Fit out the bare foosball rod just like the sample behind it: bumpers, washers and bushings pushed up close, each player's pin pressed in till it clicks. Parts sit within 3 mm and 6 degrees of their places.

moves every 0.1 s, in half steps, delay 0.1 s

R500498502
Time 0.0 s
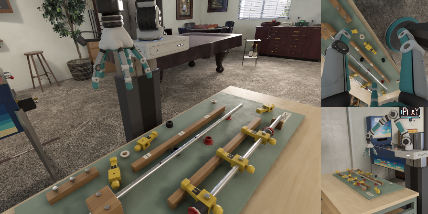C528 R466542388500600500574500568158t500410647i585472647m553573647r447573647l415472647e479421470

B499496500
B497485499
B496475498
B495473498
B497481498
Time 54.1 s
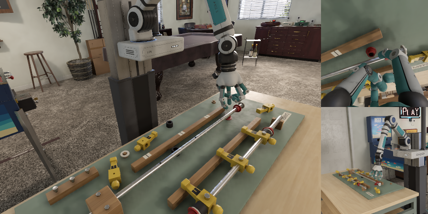C528 R572592423513598485580481443039t500528599i527491647m516522608r484522608l473492647e526440462

R488514495500514490500
R492510498500510494500
hold
hold
hold
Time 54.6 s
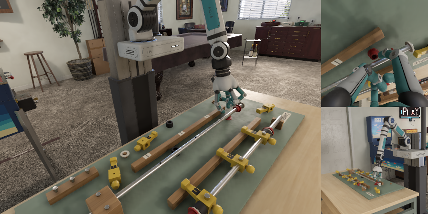C528 R570595422519597483571475434039t500528600i527491647m516522608r484522608l473492647e525442459

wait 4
R498504500
R498510500
R498518500
R498524500
R498524500
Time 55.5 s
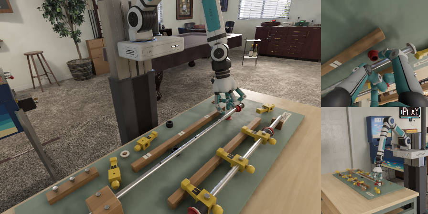C528 R570598422518597483571475434039t500528600i527491647m516522608r484522608l473492647e527443458

R498520500500500498500
R500512498
R502506494
R504502492498500500500
R502500494
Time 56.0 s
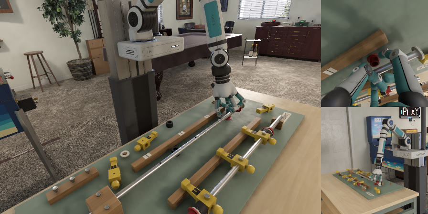C528 R571603421519597483571474434039t500528599i527491647m516522608r484522608l473492647e529447456

R500500498
hold
hold
hold
Ri494502501l506501501
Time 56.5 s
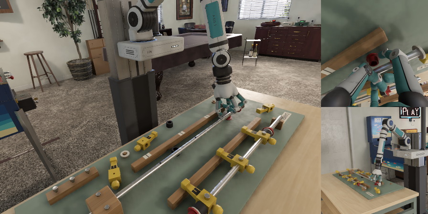C528 R571603421519597483571474434039t500528600i527491647m516522608r484522608l473492647e529448456

hold
Ri494502501l506502501
Ri494502500l506502500
Ri494502500l506502500
Ri493503499l507502499
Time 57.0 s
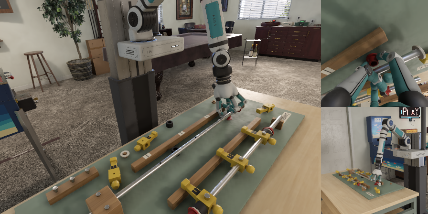C528 R571603421519597483571474434039t500528599i520493648m516522608r484522608l480493648e529448456

Ri493503499l508502498
R498498500i492503498l509502498
Ri491503497l509503497
Ri496501499l504501499
Ri500500499l500500499
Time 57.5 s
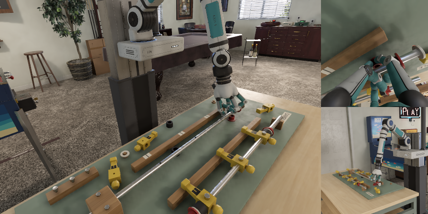C528 R571603421519597482571474434039t500528600i510497646m516522608r484522608l490496647e529448456

Ri502499500l498500500
hold
hold
R494498502
R490498502
R486498501
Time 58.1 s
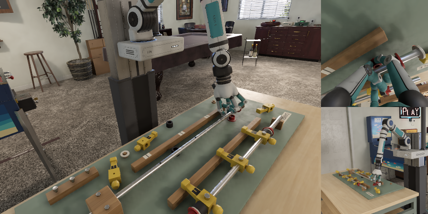C528 R571603421519597483571474434039t500528599i511497646m516522608r484522608l489497646e529448456

R482496501500500500500
R480496501
R480496501
R482492501
R486486501
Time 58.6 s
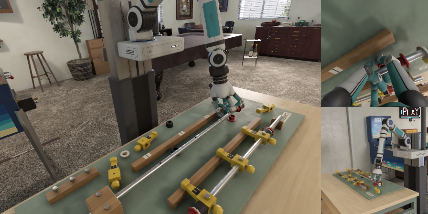C528 R567602421519597483571475434039t500528599i511497646m516522608r484522608l489497646e527447455

R490484502
R494484502
R498484500
R498480500
R498470502
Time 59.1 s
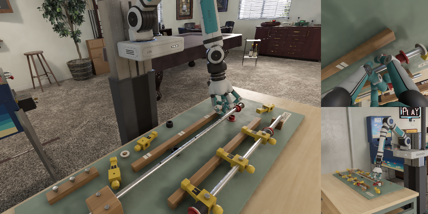C528 R565599421519597482571474434039t500528600i511497646m516522608r484522608l489497646e525443457

R500462504502496500500
R502464510502490502500
R507470514502484504500
R511478521502478504500
R515486527500472506500
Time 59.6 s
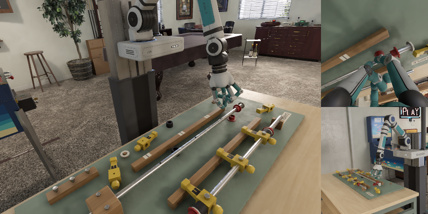C528 R566591423518597483575475439039t500528599i511497646m516522608r484522608l489497646e522438461

R517492531500466506500
R519496533502464508500
R518498535502464506500
R518500535502462506500
R518500535502462506500
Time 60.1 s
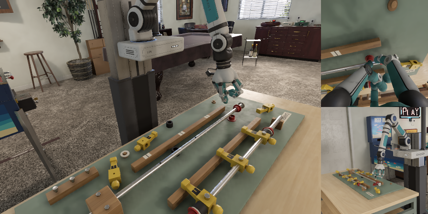C528 R571589431516598489591481464039t500528600i511497646m516522608r484522608l489497646e523437465

R518502535502462504500
R518504535502462504500
R518504535504462504500
R519506533504464502500
R517506533504464500500
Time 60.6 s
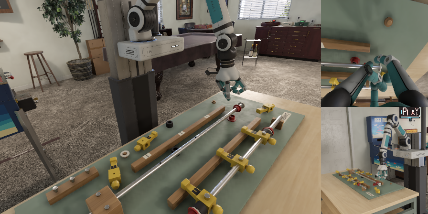C528 R577590441514599496599486498039t500528599i511497646m516522608r484522608l489497646e527438468

R519506533504462500500
R518506535504462500500
R518506535504462500500
R519506533504462498500
R517506533504462498500
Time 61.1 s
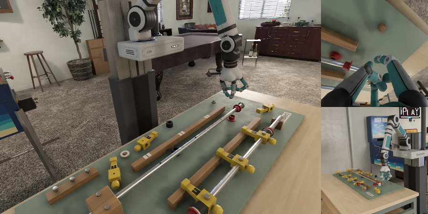C528 R582592450513599504594486532039t500528600i511497646m516522608r484522608l489497646e531440470

R517506533504462498500
R519506533504462496500
R519506533504462494500
R517506533506464494500
R517506533506464494500
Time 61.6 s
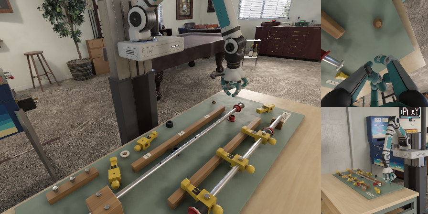C528 R588595459512598512576483562039t500528599i511497646m516522608r484522608l489497646e535443472

R517506531504464494500
R515506531504466494500
R513504525504472494500
R509504520504478494500
R505502514502484496500
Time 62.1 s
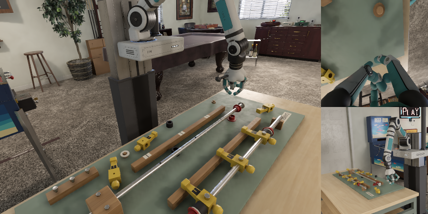C528 R593597467512597520553476582039t500528600i511497646m516522608r484522608l489497646e539447474

R504500508502490498500
hold
hold
hold
hold
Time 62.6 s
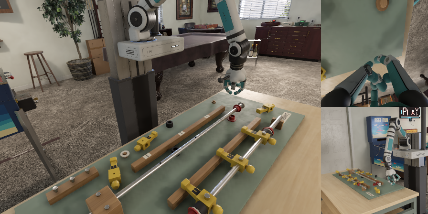C528 R594597470512597523546474585039t500528599i511497646m516522608r484522608l489497646e540448474

hold
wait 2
Ri506498500l494498500
hold
Ri506498500l494498500
Ri506498500l494498500
